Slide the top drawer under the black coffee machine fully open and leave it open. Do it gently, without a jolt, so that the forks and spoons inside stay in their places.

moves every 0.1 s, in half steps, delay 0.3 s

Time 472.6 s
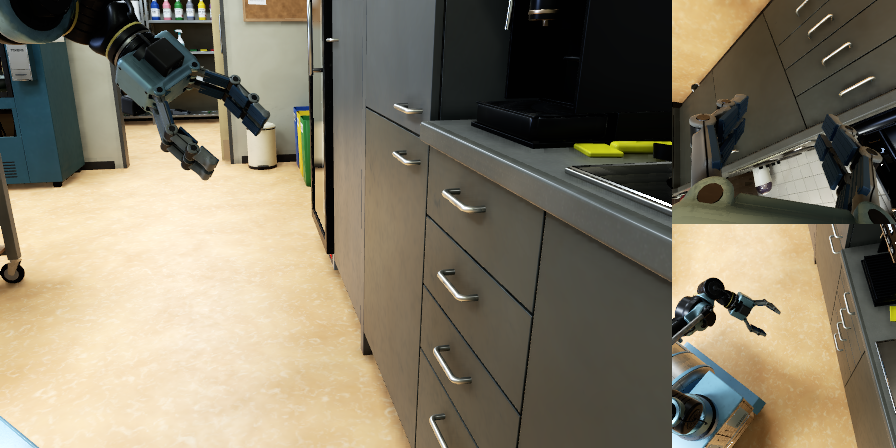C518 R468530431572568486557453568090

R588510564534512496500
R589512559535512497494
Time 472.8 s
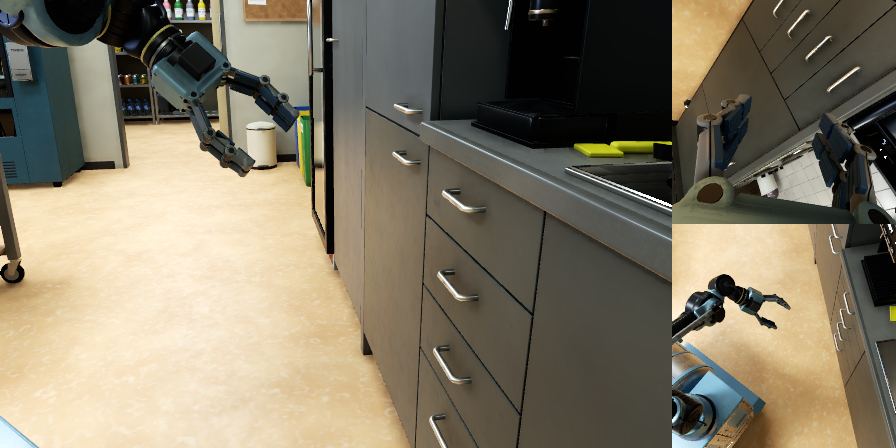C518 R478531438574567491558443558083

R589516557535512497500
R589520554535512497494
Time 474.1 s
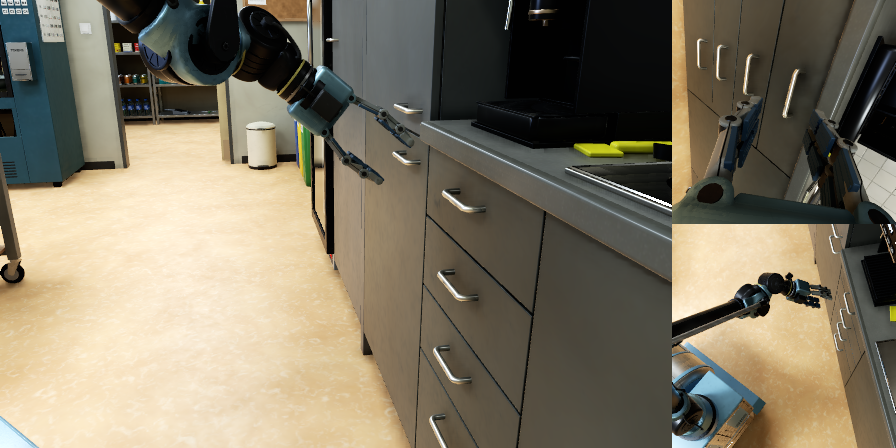C518 R518541461576564512563423509060

hold
hold
R501500501500500500480
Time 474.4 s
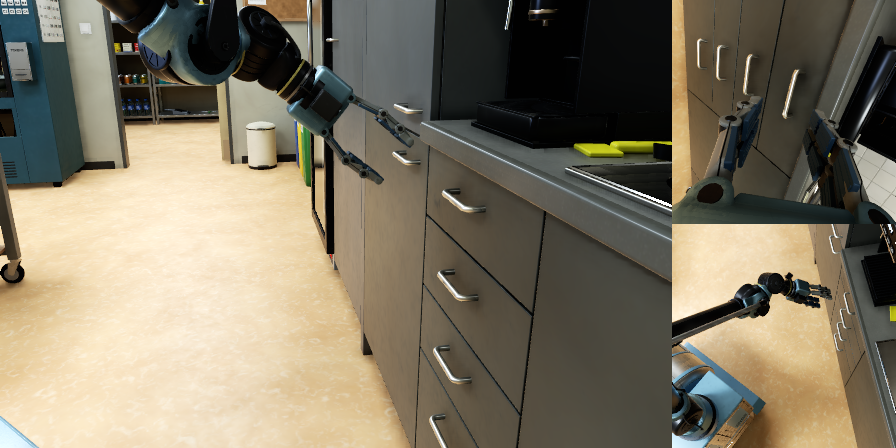C518 R518540461576564512563423509060

R516508503
R533520505500500500469
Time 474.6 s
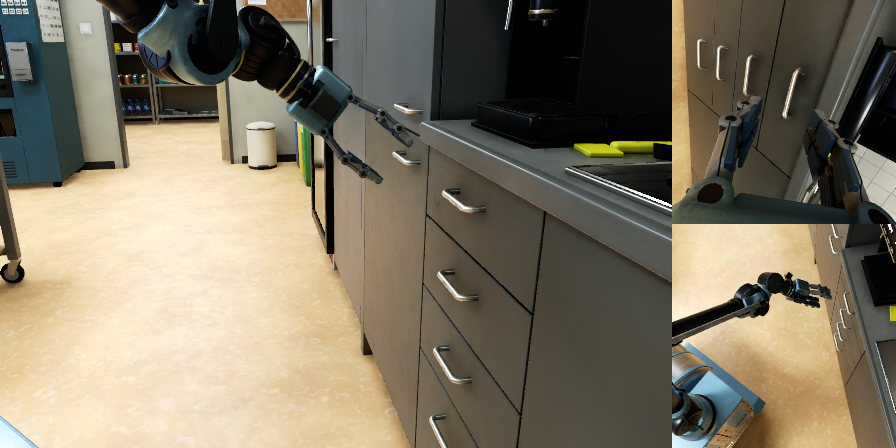C518 R518540461576564512563423509060

R550530507
R558534507
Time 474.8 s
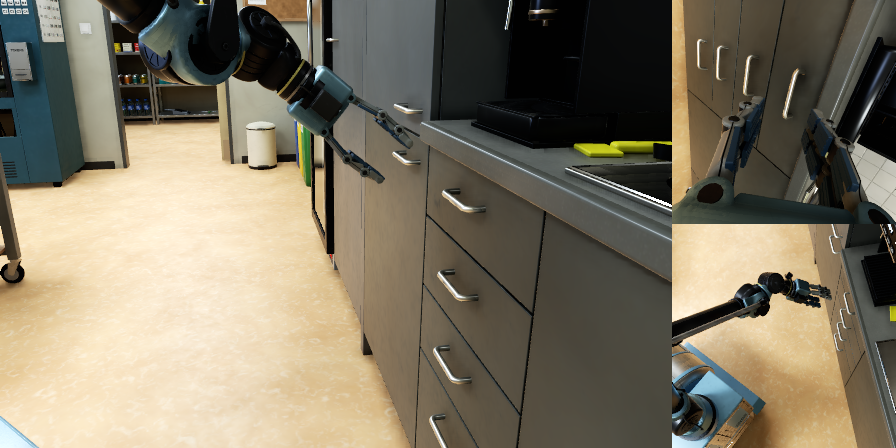C518 R518541461576564512563423509047

R557536509
R556536507
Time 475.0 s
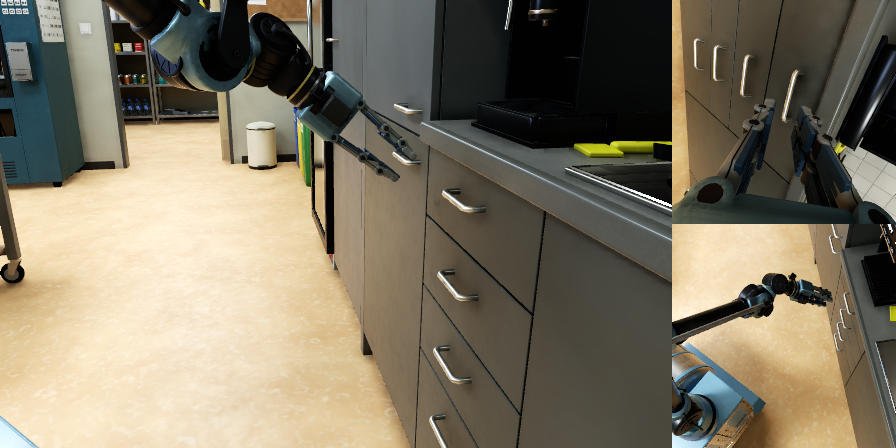C518 R523543462576564512563423509024

R551536509499498501500
R546536506
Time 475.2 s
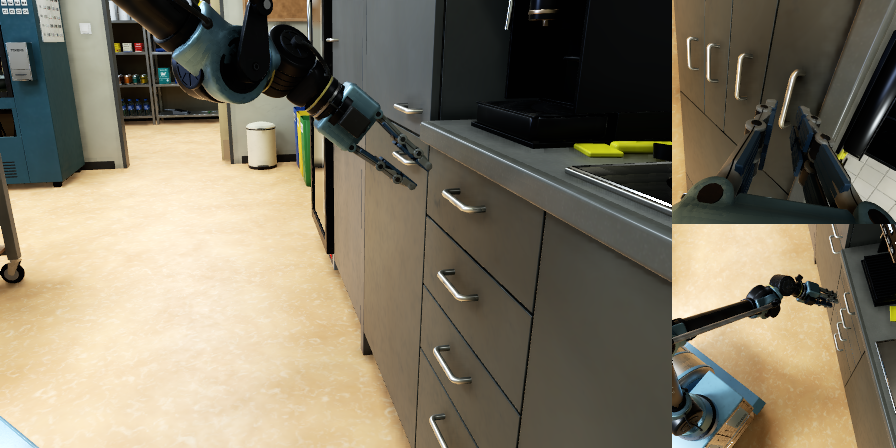C518 R529547463576564512563423509024

R537532507500500500500
R530524506
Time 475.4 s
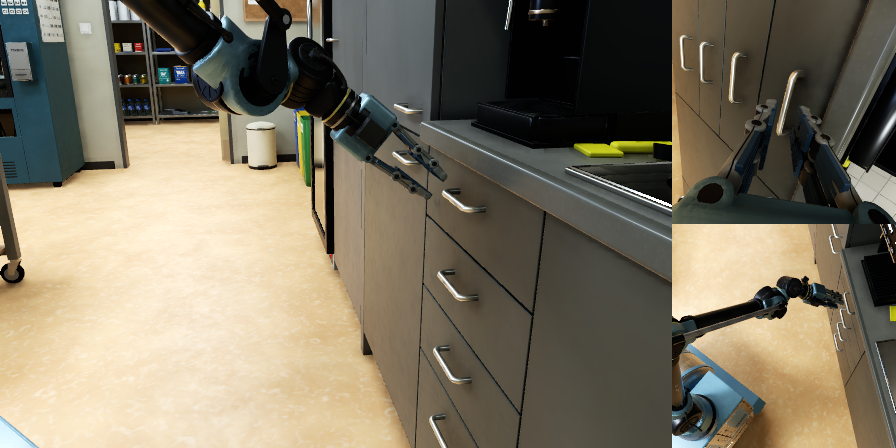C518 R535552464576564512564423509025

R520516505
R512510505
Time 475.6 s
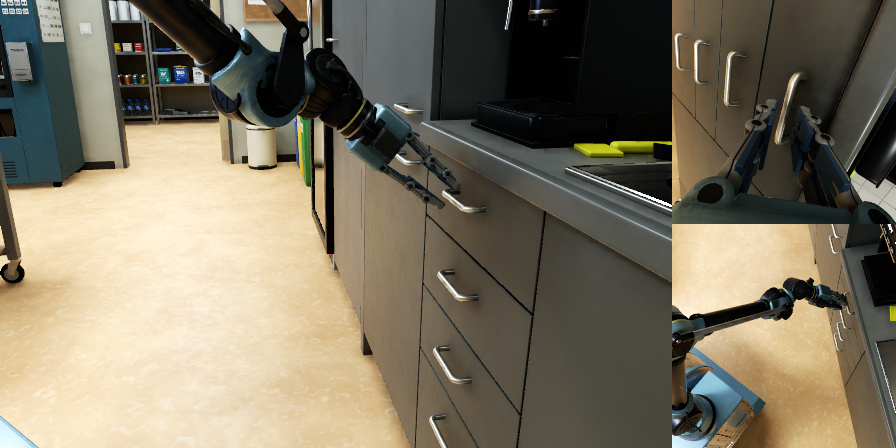C518 R540556464575565512564424510025

R503502503
hold
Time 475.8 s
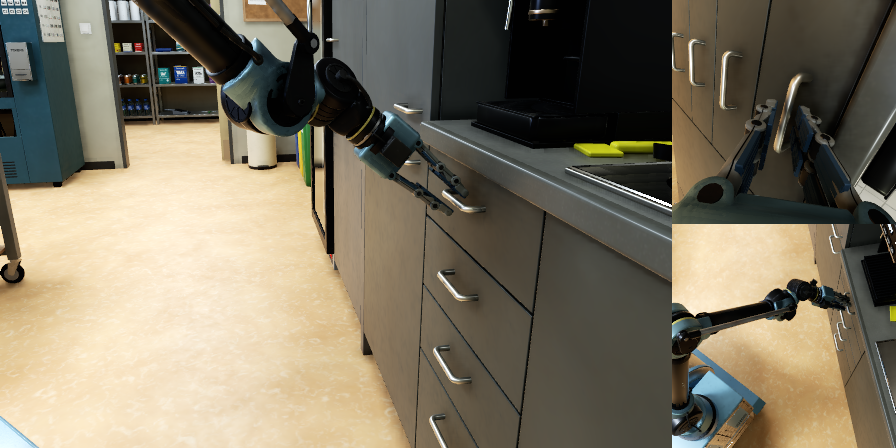C518 R543558465575565512564424510025

R499498501500500500475
hold
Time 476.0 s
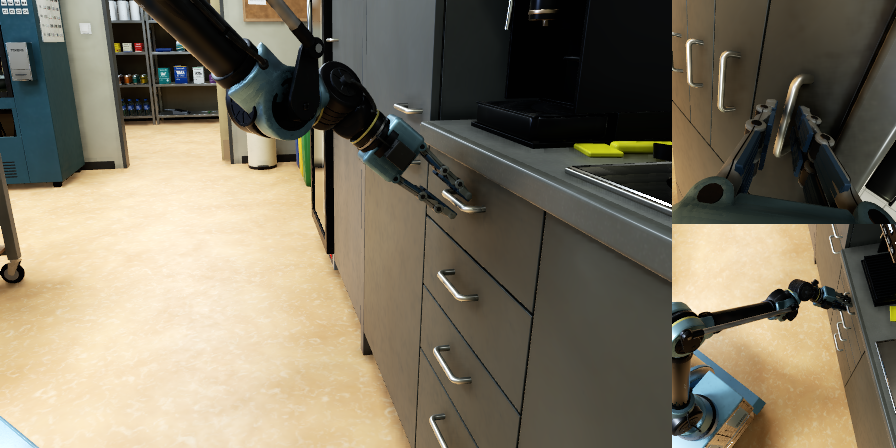C518 R545559465575564512564424510024

hold
hold
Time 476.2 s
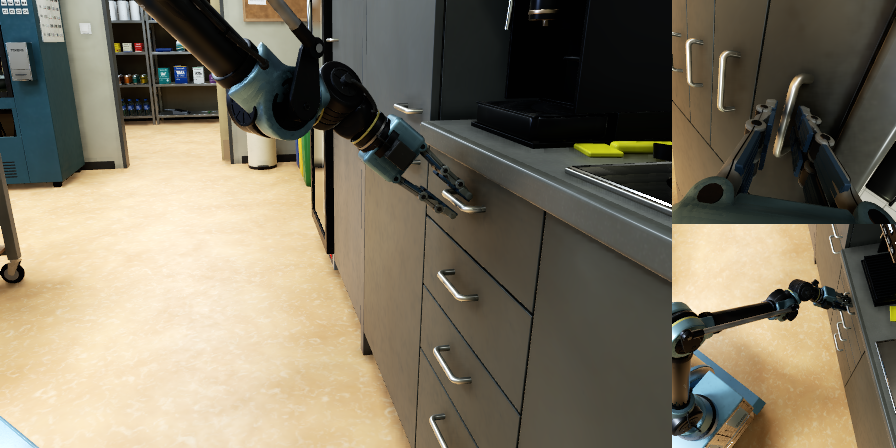C518 R545559465575565512564424510024

hold
hold
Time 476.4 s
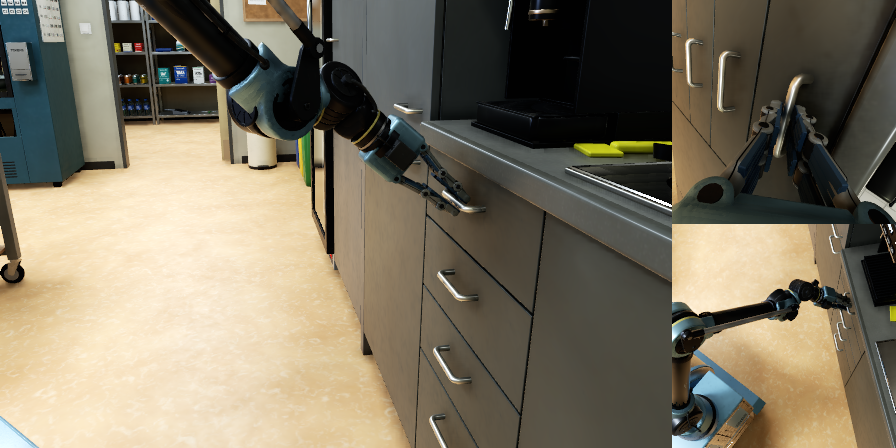C518 R545559465576564512564424510010

R494500500
R490500499
R483500498
R476500497
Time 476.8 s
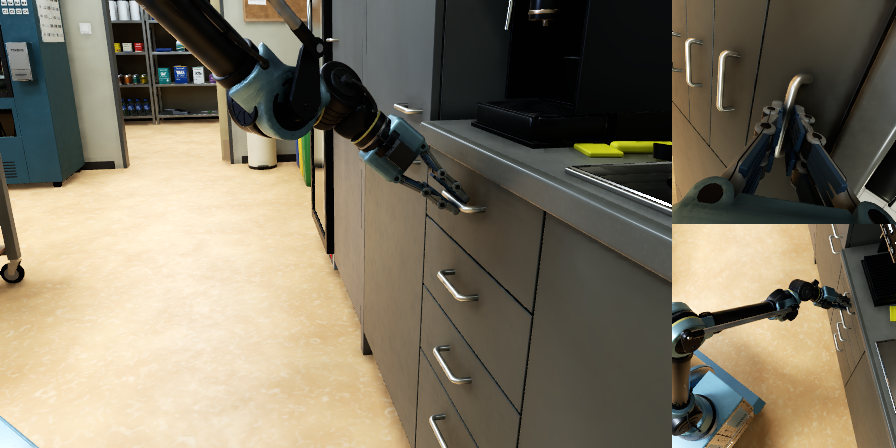C518 R545559465576564512564424510010

R463500496
R453500495500500503500
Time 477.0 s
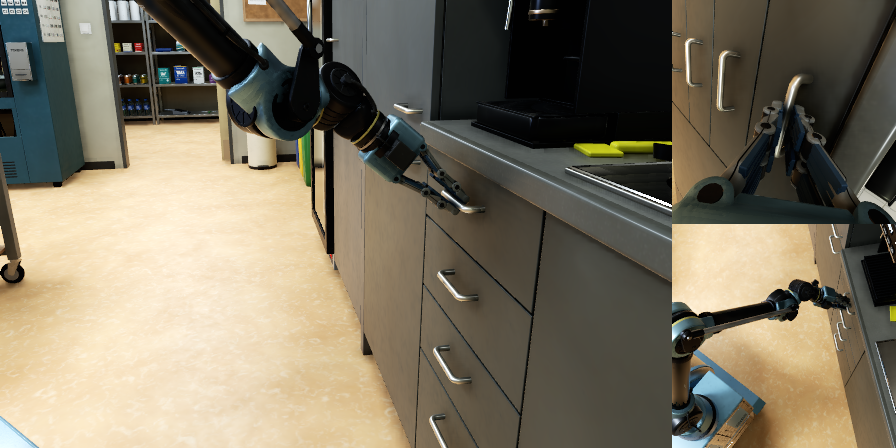C518 R544559465576564512563423510011

R446500494499500504500
R442500493
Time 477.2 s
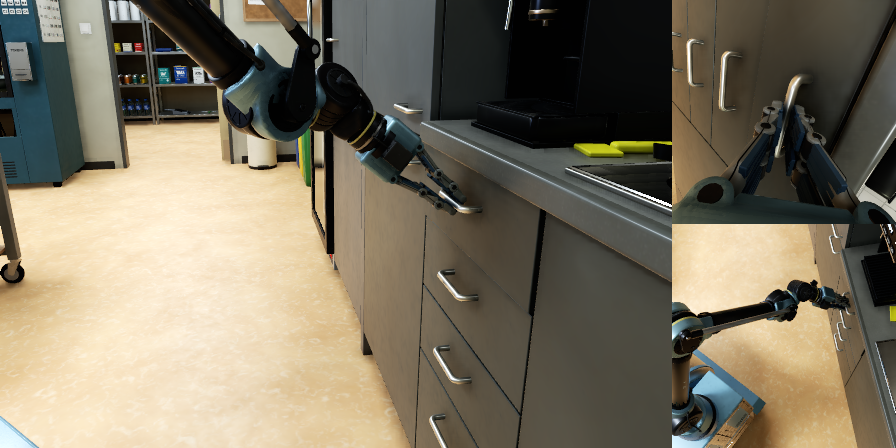C518 R543559465576564512563423510011

R432500492
R425500491499500504500
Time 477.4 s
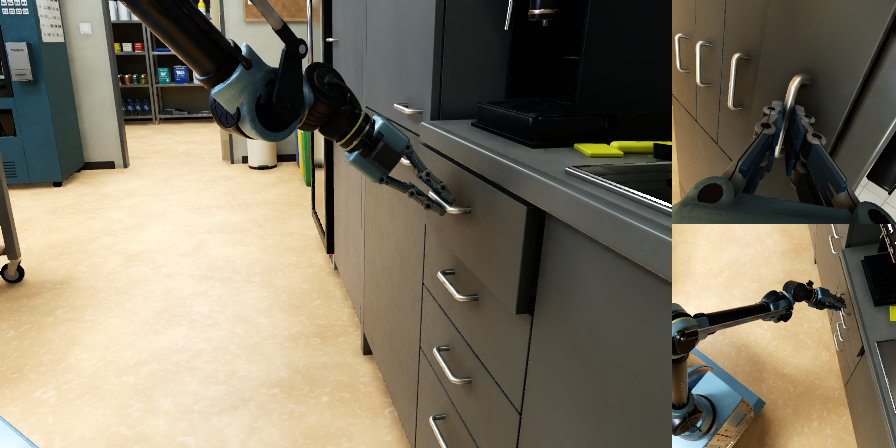C518 R538559464576564512563423510011

R419500491
R416500491499500504500
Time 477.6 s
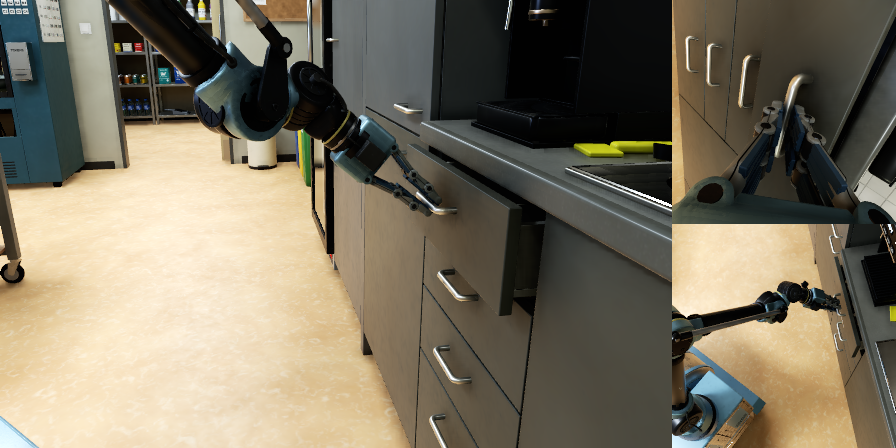C518 R532559463575565512564424510011

R415500490
R413500491500500506500
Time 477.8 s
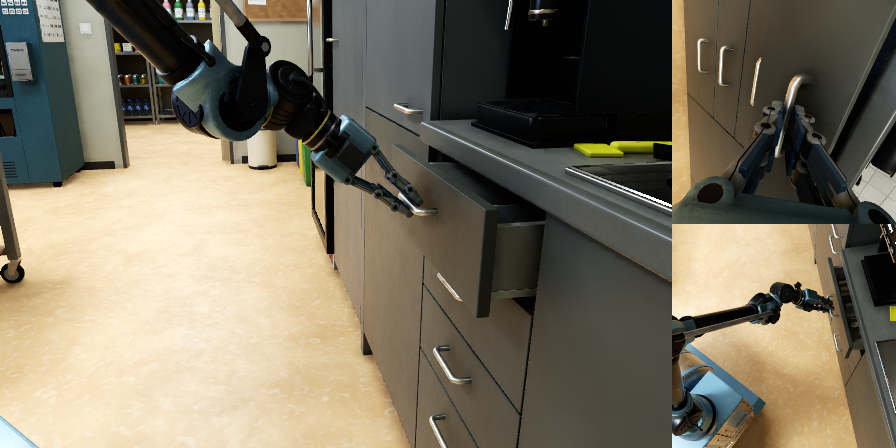C518 R524559462575565512565424510011

R413500491
R413500491
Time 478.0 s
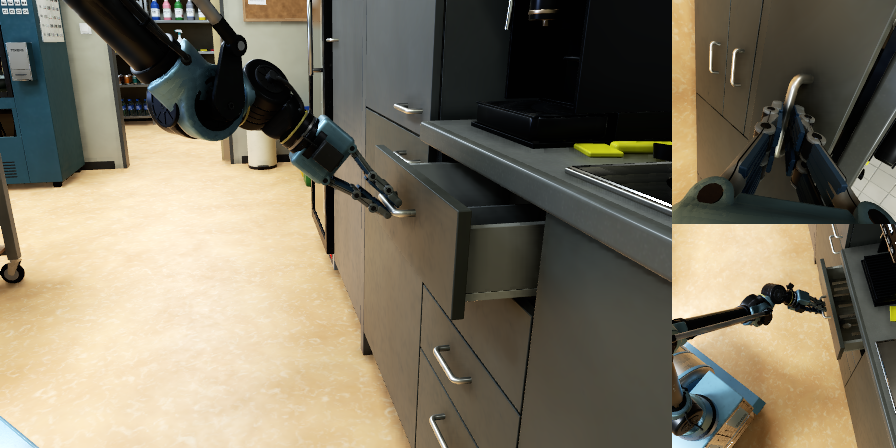C518 R516559460574566511565425510011

R415500493502498504500
R415500493500498506500
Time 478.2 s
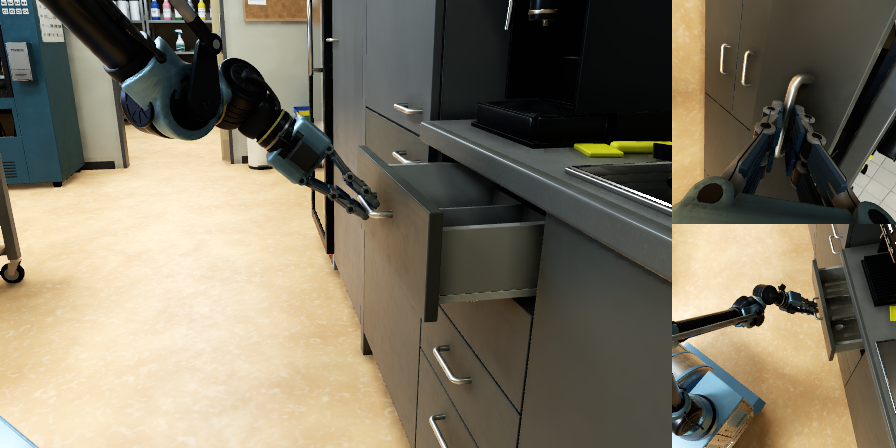C518 R507559459574567511566426510011

R415500493
R413500494502498504500
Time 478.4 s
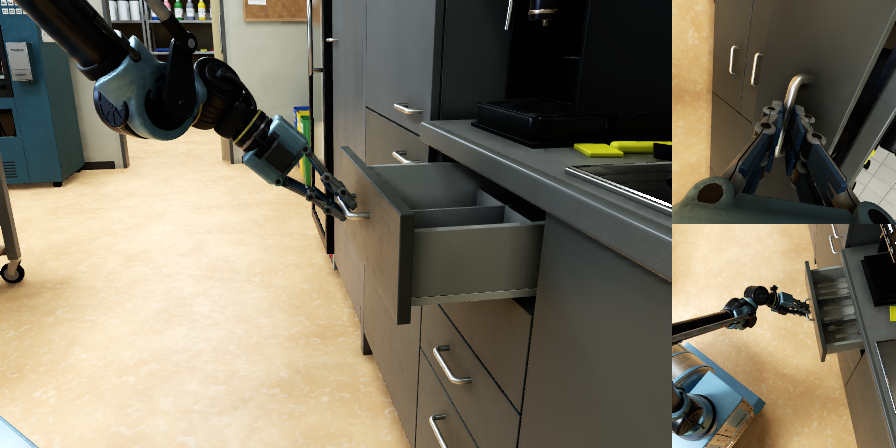C518 R498559457573567511566426510011

R413500494502498504500
R413500494502498504500
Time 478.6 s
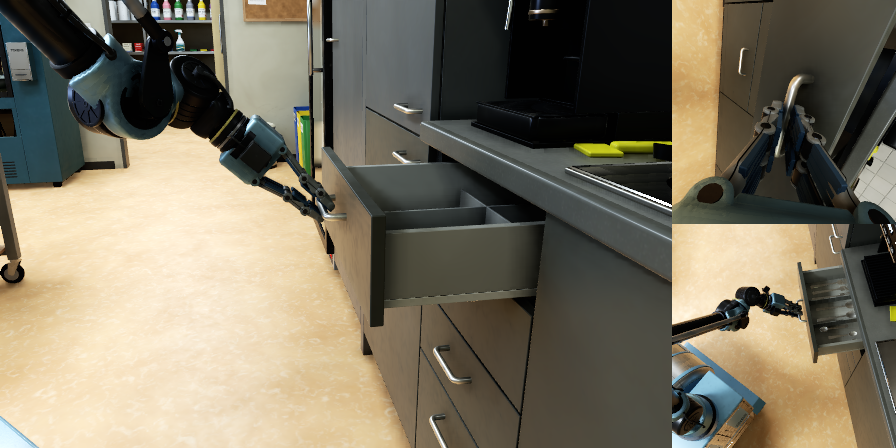C518 R490559456572568510567427511011

R413500494502498504500
R415500496502498504500
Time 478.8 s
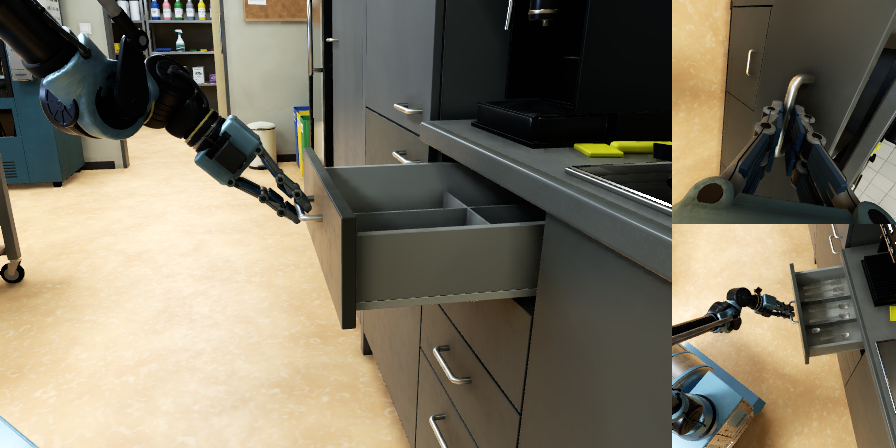C518 R481559454572569510568427511011

R418500496502498504500
R422500497503498506500
